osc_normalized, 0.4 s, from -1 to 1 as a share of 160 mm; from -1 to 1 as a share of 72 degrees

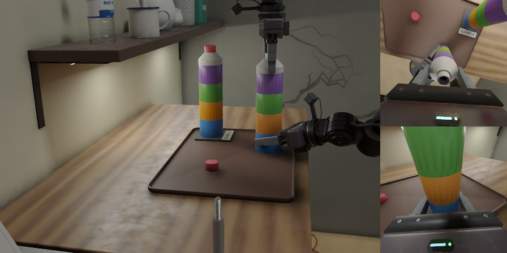R 498 58 35, 96 3 -28, 3 -100 0, 68. L 495 60 232, 0 0 -100, 59 -80 0, 68. Base. Camera -55 1026 393, 62 -73 -28, -77 -64 -3

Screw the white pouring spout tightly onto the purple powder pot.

[0.000, 0.000, 0.000, 0.000, 0.000, 0.000, -0.07, 0.000, 0.001, 0.003, 0.000, 0.000, 0.000, -0.66, 0.000, 0.000, 0.000]
